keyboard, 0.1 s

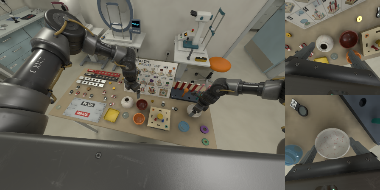R 400 683 300, 0 100 0, 71 0 70, 102. L -71 576 401, 0 100 0, 69 1 -72, 110. Base. Camera 1583, 0 84 54, 100 0 0

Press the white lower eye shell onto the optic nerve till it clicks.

R> x11
